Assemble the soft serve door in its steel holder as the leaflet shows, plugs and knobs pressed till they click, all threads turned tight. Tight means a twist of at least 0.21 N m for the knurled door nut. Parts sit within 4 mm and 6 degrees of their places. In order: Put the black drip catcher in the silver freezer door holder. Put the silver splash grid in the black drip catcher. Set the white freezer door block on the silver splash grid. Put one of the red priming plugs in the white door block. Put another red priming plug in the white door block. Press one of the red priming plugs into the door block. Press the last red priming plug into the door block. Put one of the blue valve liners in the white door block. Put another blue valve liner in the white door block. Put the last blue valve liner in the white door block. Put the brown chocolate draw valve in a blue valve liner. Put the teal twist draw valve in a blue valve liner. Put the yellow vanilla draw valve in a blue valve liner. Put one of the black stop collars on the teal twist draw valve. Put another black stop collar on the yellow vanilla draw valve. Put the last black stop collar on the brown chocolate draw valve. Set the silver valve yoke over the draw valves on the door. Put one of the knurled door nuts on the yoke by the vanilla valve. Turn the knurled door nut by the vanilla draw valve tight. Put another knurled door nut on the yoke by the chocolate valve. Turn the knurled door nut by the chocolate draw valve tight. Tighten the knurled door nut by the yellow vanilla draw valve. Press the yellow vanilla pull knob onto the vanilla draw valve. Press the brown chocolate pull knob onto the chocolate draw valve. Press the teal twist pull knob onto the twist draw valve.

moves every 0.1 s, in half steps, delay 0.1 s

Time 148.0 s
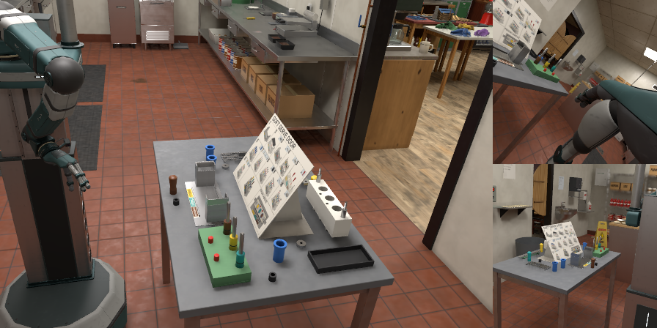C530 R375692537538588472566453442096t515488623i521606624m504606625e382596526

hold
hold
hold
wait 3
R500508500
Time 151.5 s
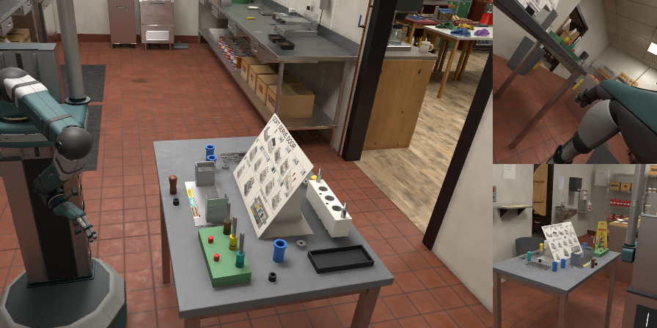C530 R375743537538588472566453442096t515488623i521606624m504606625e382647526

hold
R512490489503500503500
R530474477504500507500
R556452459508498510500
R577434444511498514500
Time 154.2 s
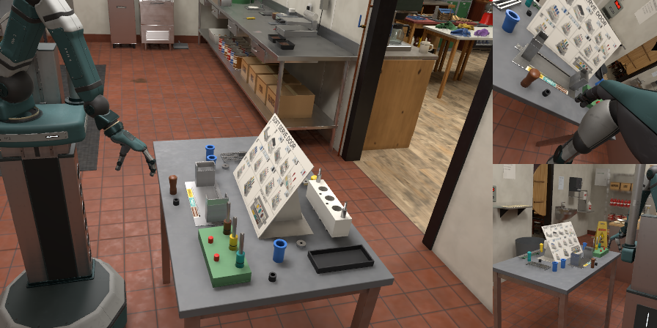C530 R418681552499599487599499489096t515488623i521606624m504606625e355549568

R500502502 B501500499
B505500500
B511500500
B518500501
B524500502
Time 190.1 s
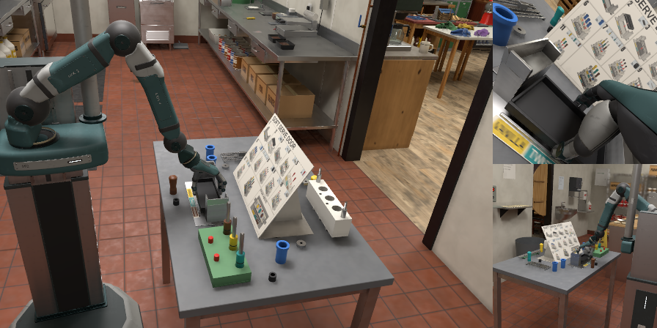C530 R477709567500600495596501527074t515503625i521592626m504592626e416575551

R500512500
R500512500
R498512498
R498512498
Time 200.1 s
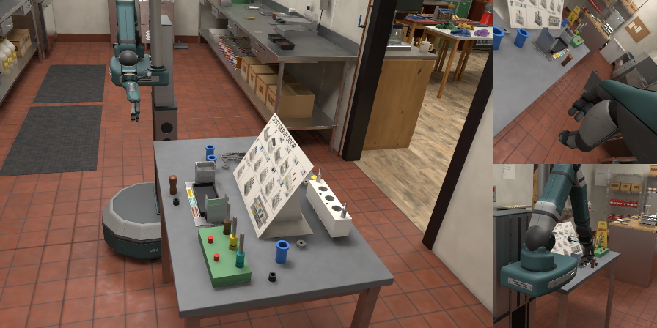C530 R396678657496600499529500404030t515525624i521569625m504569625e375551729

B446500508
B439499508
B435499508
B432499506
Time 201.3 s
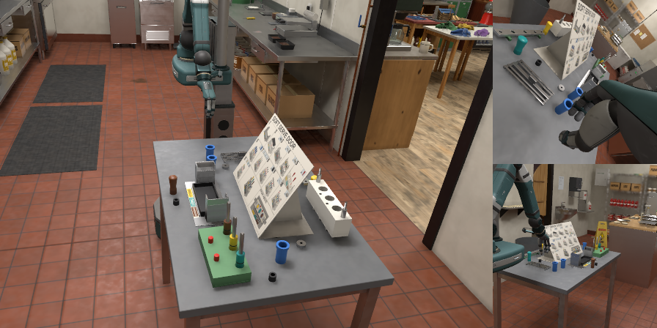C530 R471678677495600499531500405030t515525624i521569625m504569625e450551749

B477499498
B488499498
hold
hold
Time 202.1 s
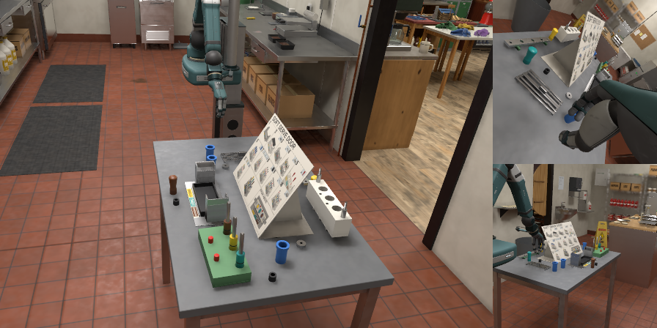C530 R481678680496600499530500405030t515525624i521569625m504569625e460551751

hold
hold
R512510489500500498500 B500500500
R527522476501500496500
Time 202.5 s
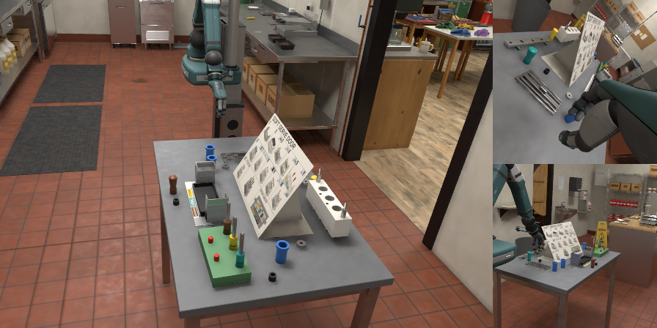C530 R481678680496600499530500405030t515525624i521569625m504569625e460551751

R549538454503502493500
R570550436502502491500
R582558427502502489500
R584560426501504487500
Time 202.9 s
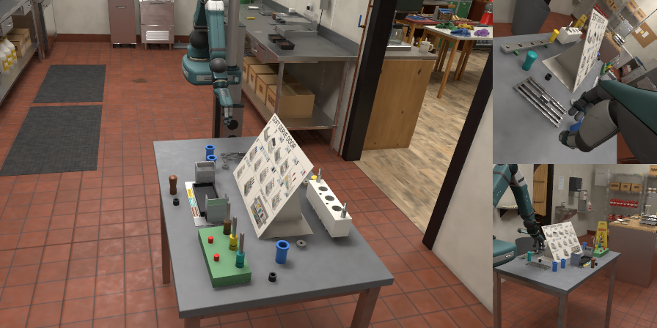C530 R491685671500600501529501404030t515524624i521569625m504569625e465558742

R574558435500504490500
R558554448500504492500
R538544467499502494500
R521532485
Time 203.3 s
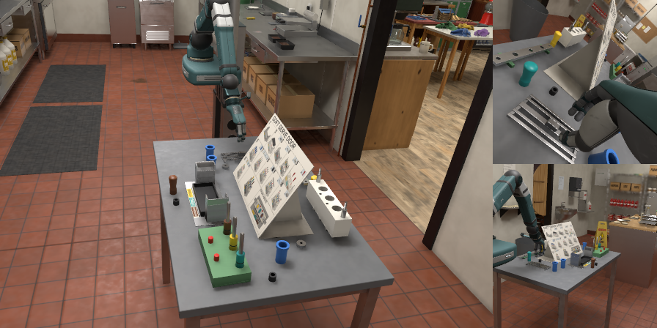C530 R506697657507600503527501404030t515524624i521569625m504569625e473573730

R507516496
R502506500500502498500
hold
hold
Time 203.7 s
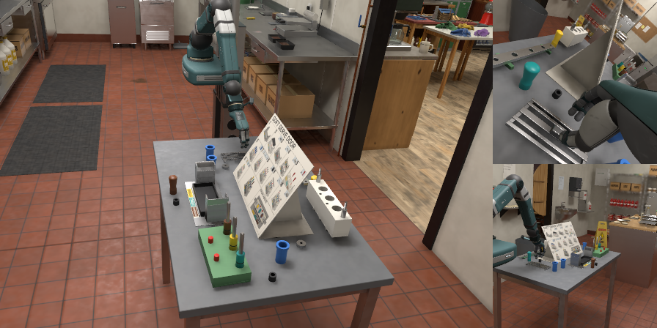C530 R509701655508600502526500403030t515524624i521569625m504569625e475577727

R498516500
R498532500
R498544500t500504500i500497500m500499500
R498546500t500503500m500497500
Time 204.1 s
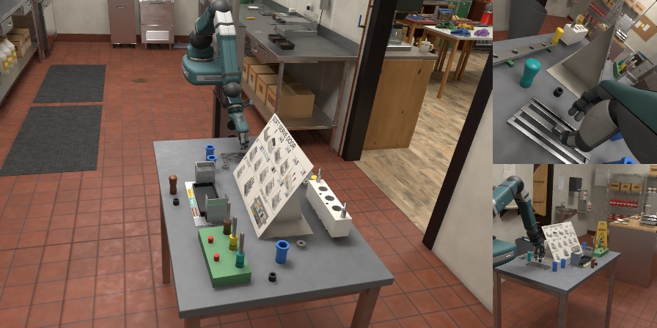C530 R509704655508600502526500403030t515524624i521569625m504569625e476579726

R498540500m500499500
R500528500m500498500
R500514500t500503499i500497499m500499500
Rt500499500i500499500m500501500
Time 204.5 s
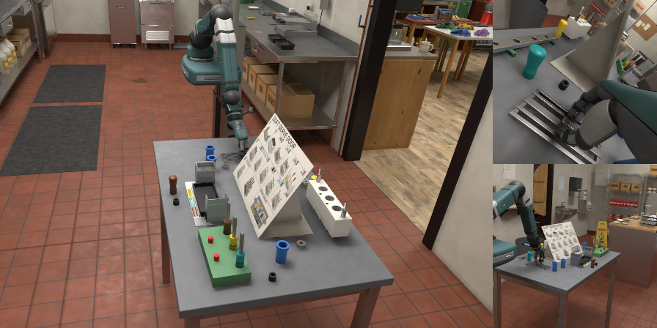C530 R509712655508600502526500403025t515527624i521566625m504567625e477585723

R498502502t500503500i500497500m500499500
Rt500502501i500497501m500496501
R500502500i500495500m500496500
Rt500503500i500494500m500495500
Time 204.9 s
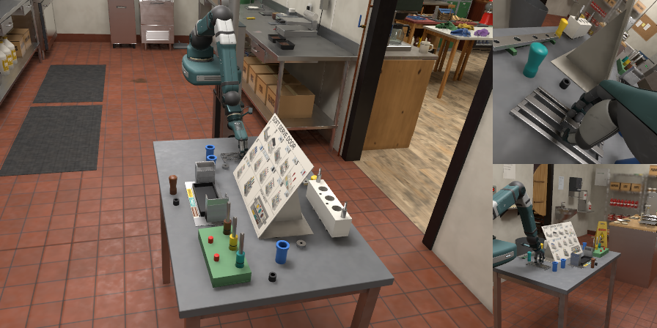C530 R509712655508600502526500403020t516530624i521563626m504566625e477585722

Rt500505500i500494500m500494500
Ri500494500
Rt499504500i500499500m500495500
Rt499499500i500500499m500494500
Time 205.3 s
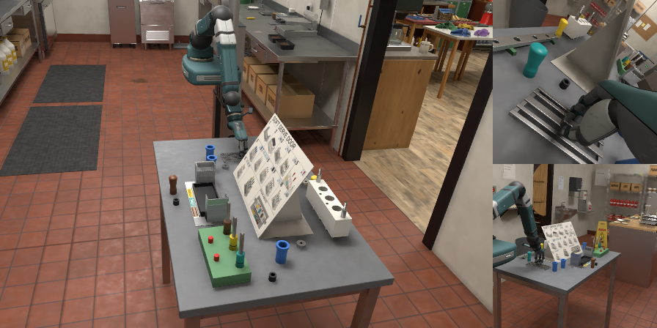C530 R509712655508600502526500403010t516533625i521558626m504559626e477585722

Rt500502500i500496499m500499500
Rt500507498i500493498m500499498
Rt501512497i500491498m500498498
Rt501514495i499491497m500496498
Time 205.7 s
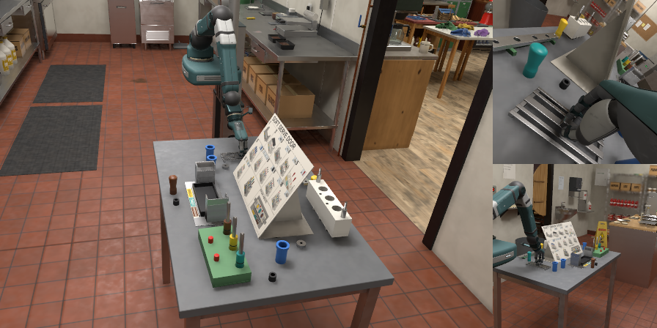C530 R509712655508600502526500403009t515533625i521556626m504557626e477585722

Ri499491497
Ri499490497
Rt501513496
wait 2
R500482500
R500456500
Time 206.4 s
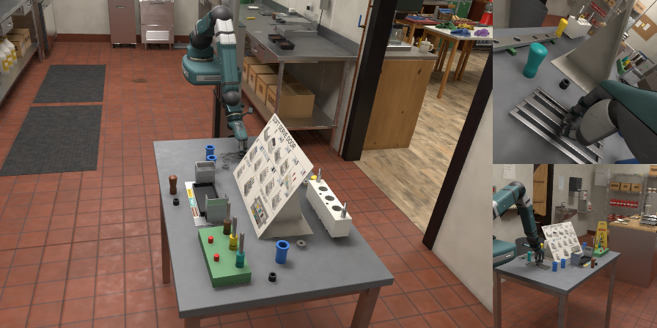C530 R509712655508600502526500403008t515534624i521555626m504557625e477585722

R502416502
R503388503498498500500
R503382503
R502394502
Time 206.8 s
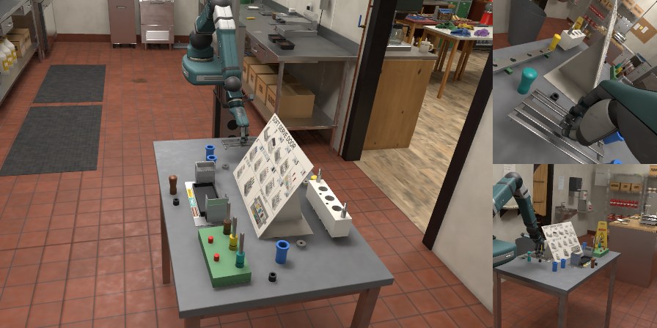C530 R509693655509600501526499404008t515534624i521555626m504557625e474574729

R504424499
R502454500
R502480502
hold
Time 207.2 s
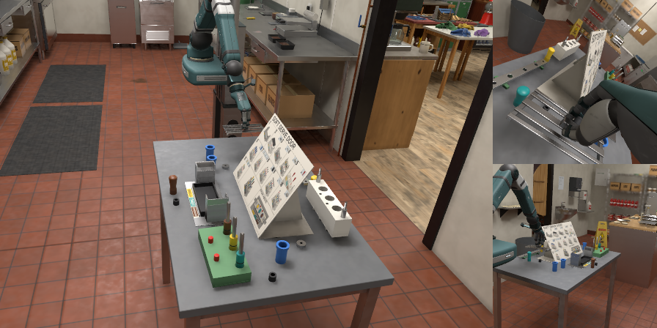C530 R509679655508600501527499404008t515534624i521555626m504557625e471564737

R500500500t503513496i499490496m500497499
hold
hold
B506500500
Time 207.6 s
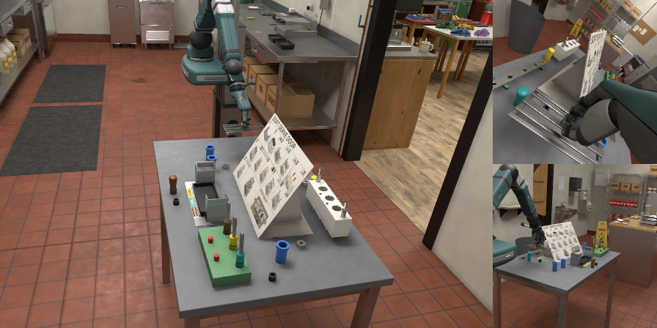C530 R509679655508600502527499404008t515534624i521555626m504557625e471563738

B515500500
B527500501
B537500502
B546500503
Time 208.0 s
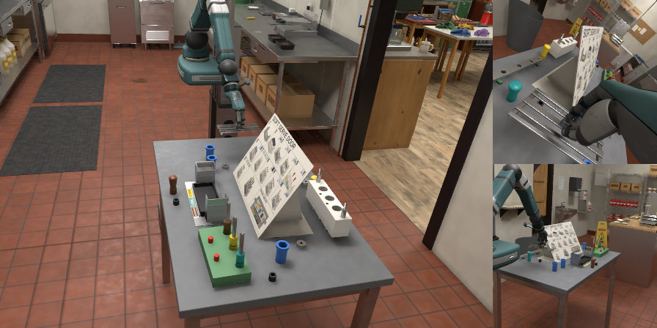C530 R502679653508600501526499404008t515534624i521555626m504557625e465563736

B554500504
B561500503
B566500503
B568500503
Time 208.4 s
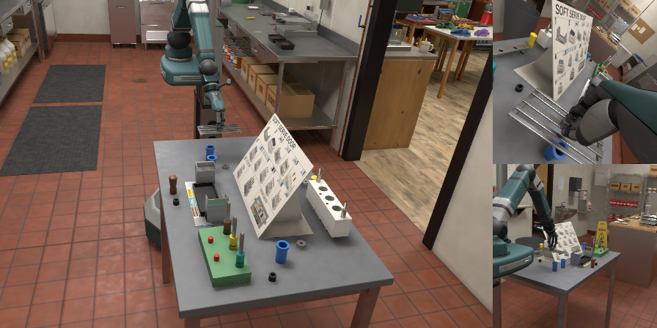C530 R480679647508600502527499404008t515534624i521555626m504557625e444563730

B568501503
B567501502
B565500501
B561500500
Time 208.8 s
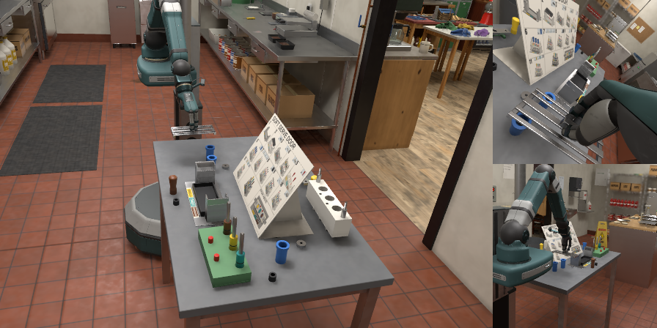C530 R454679640508600502528499404008t515534624i521555626m504557625e417563722

B554500501
B545500501
B535500501
B525500501
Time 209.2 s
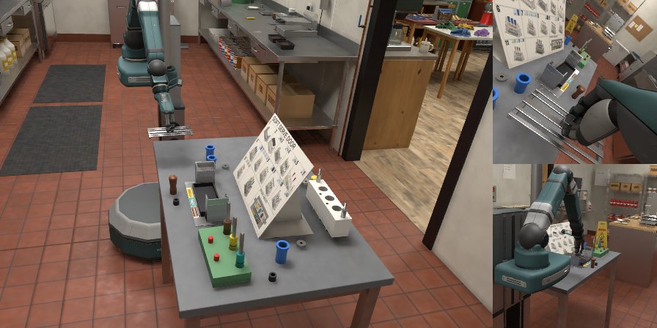C530 R433679634509600502528499404008t515534624i521555626m504557625e395563716

B514500500
B506500501
B504500505
B508500512
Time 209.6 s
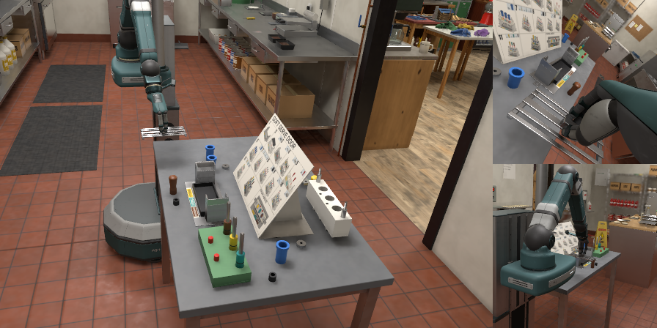C530 R428679633508600502529499404008t515534624i521555626m504557625e388563714

B513500520
R498500500 B519501527
B523501534
B527501540
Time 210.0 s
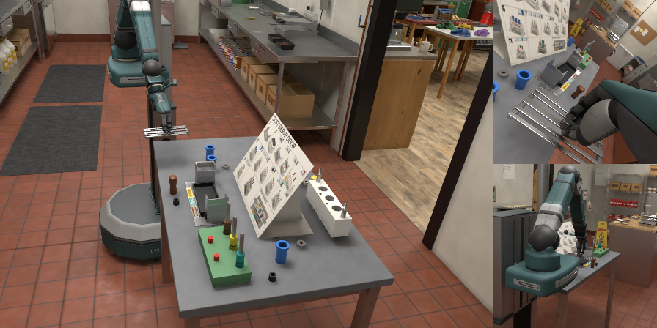C530 R432679634508600502535499406008t515534624i521555626m504557625e386563713

R500502500 B532502546
R500502500500498500500 B536502553
B540502558
R500500502 B543503562
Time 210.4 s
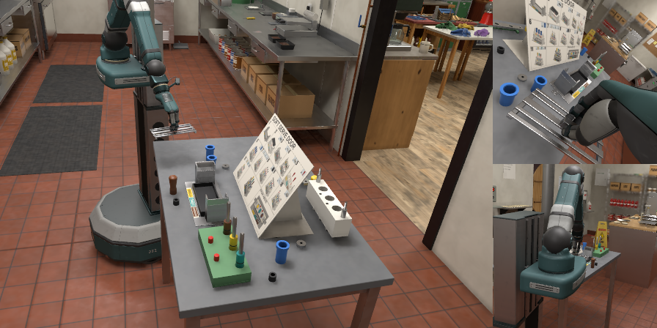C530 R438679638508600503548499412008t515534624i521555626m504557625e382563710

B547503568
B549503571
B552504575
R502502500 B554504580
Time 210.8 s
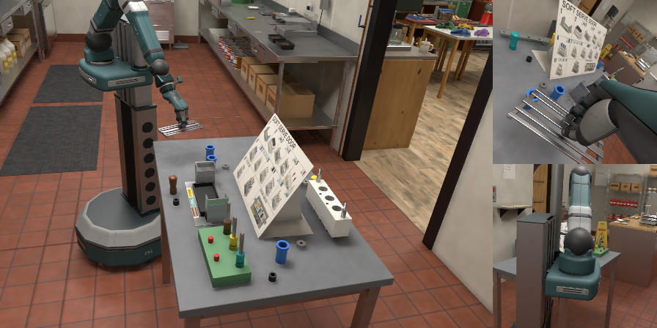C530 R445679645507600505565499424008t515534624i521555626m504557625e377563704

Ri499489495m500498499 B556504581
B557505582
B558505585
B559505584
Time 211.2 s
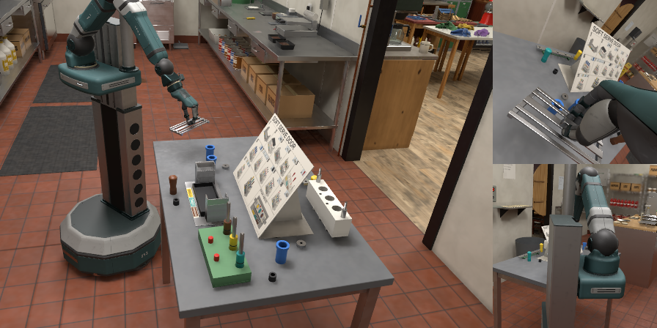C530 R453679656505600506582499443008t515534624i520555626m504557625e372563696

B559505584
B558505585
B558505584
B557505582
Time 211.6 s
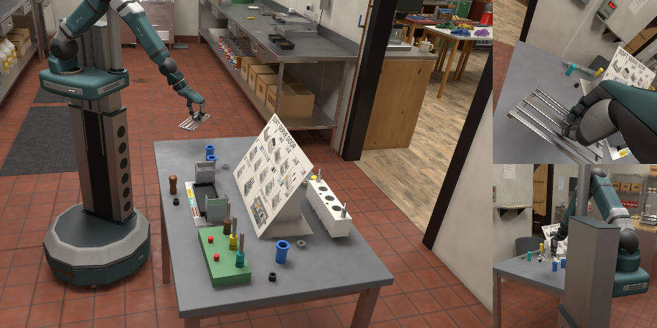C530 R457679668504600508594499465008t515534624i520555626m504557625e368563687

B555505579
B553505576
B551504573
B548504569
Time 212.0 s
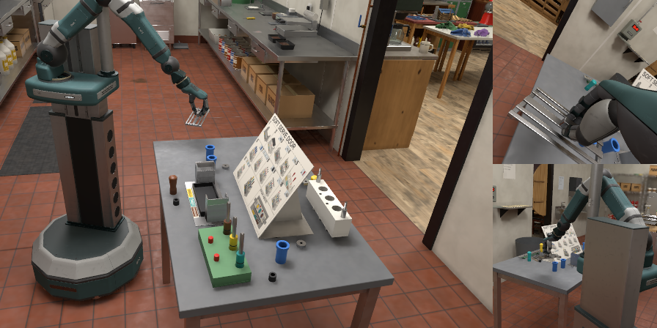C530 R458679680502600508599499489008t515534624i520555626m504557625e368563677

B546504565
R500500500 B542503560
B538503554
B535503549
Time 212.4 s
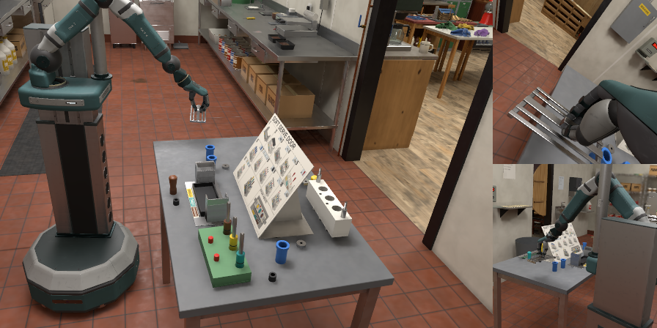C530 R457679690500600508600499508008t515534624i520555626m504557625e369563669

B531502542
B526502533
R499502498 B521501527
B517501521
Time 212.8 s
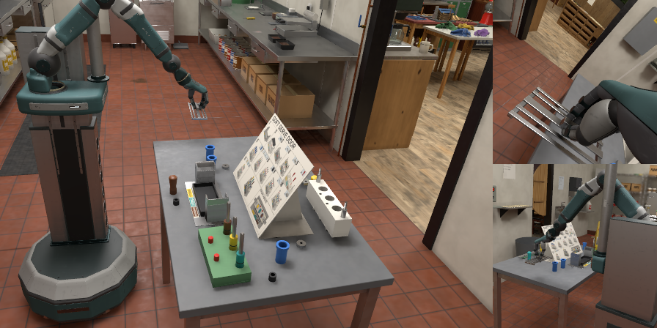C530 R455679696499600508598499521008t515534624i520555626m504557625e370563664

B512501516
R499500498500500500500 B507501510
hold
hold
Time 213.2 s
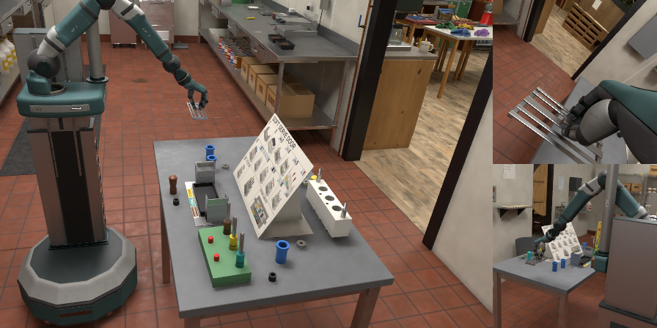C530 R455679697499600508597499525008t515534624i520555626m504557625e371563661

hold
hold
hold
hold
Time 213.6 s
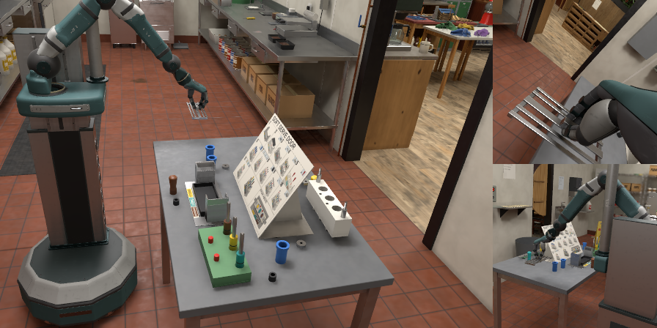C530 R455679697499600508597499525008t515534624i520555626m504557625e371563661

hold
hold
hold
B501500500
B505500500
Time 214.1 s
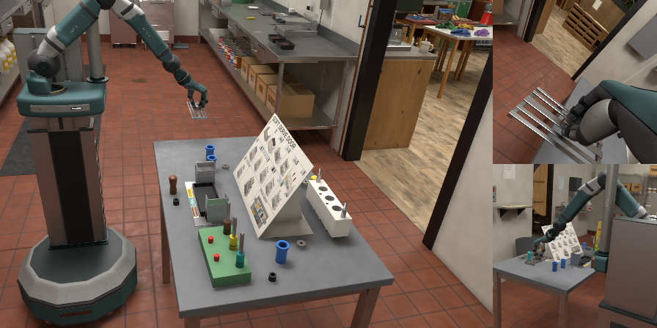C530 R455679698499600508597499525008t515534624i520555626m504557625e371563661

B512500500
B520500498
B528500496
B535499494
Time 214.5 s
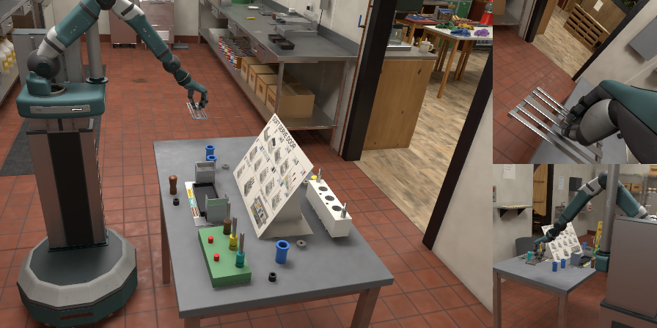C530 R455679696499600508596499526008t515534624i520555626m504557625e372563658

B543499494
B550499496
B555499498
B560499498
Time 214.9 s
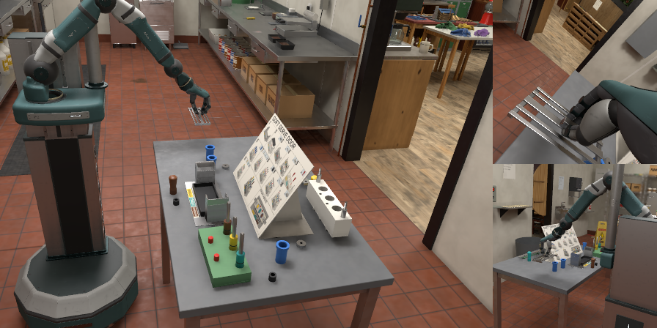C530 R459679679499600508596499527008t515534624i520555626m504557625e377563641

B565499500
B568499501
B570499502
B572499503
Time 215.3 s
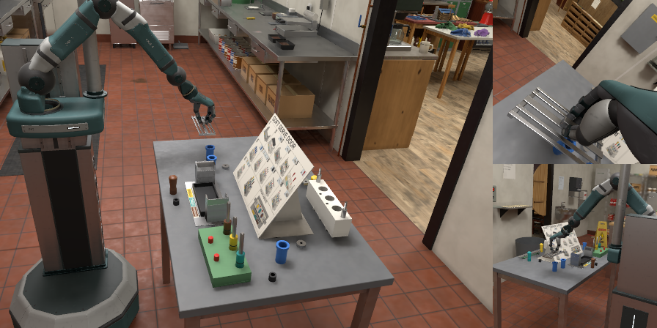C530 R466679654499600508596499527008t515534624i520555626m504557625e384563615

B573499505
B573499505
B572499506
B569499506
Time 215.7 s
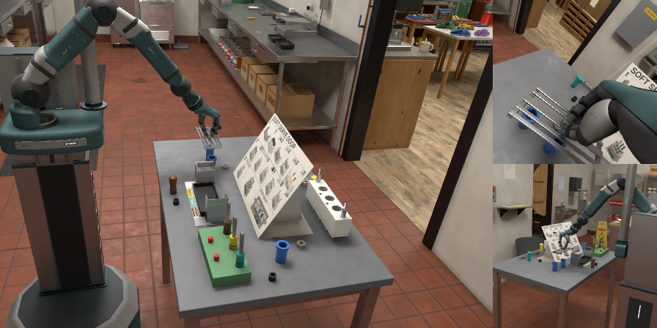C530 R474679625498600508596499528008t515534624i520555626m504557625e392563586

B566499507
B562499506
B558499506
B552499506
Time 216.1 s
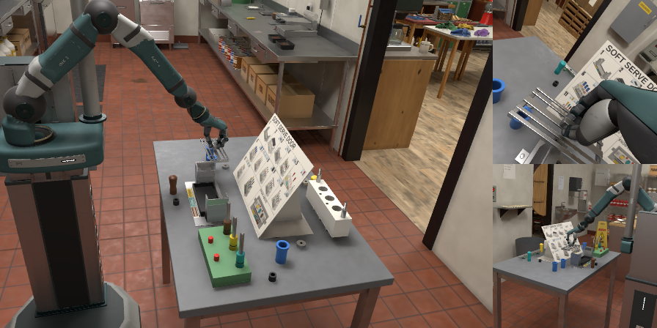C530 R481679599498600508596499529008t515534624i520555626m504557625e400563560

B545500506
Rt502512497i500489496 B538500505
B531499503
B524499501
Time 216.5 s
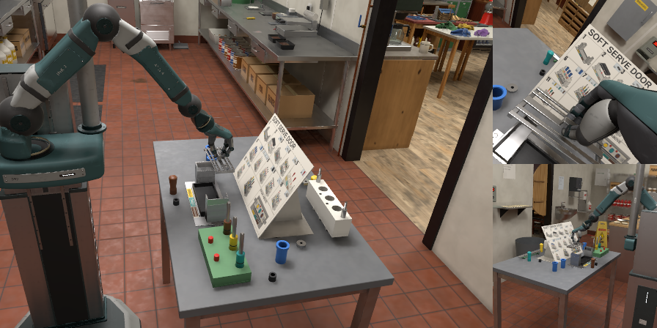C530 R486679582498600508595499530008t515533624i520555626m504557625e405563541

Rt502513496 B515499502
B507499502
hold
hold
